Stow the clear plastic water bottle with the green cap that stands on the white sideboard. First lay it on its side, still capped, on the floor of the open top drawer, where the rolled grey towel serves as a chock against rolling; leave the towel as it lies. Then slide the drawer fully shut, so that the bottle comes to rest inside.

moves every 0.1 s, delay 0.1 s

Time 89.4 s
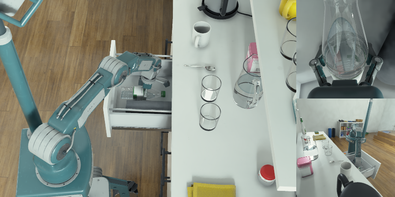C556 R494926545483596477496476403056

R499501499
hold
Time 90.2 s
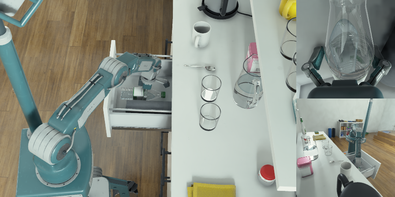C556 R494927545483596477496476403070

R500487499496500500500
R500482498493500500500
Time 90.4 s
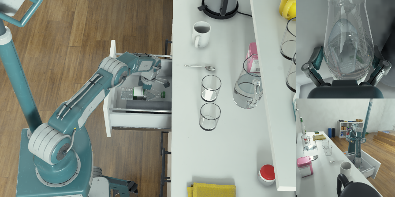C556 R494926545483595475496474403070

R499481497491500500500
R498483493490500500500
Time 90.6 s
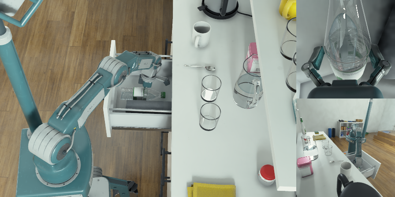C556 R494922545482594470496469405070

R499484488488500500500
R499478487490500501500
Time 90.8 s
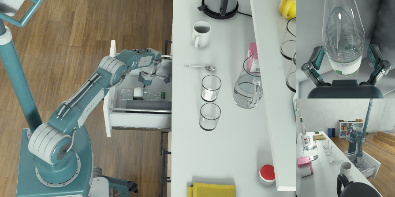C556 R494919543483591462496461408070

R499466491
R496455498500500498500
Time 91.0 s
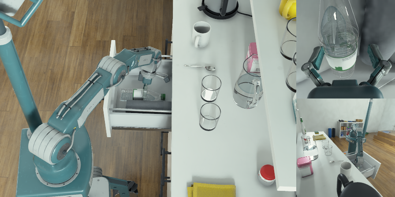C556 R494914541482588457497455411070

R489450504501500495500
R481450509500499492460
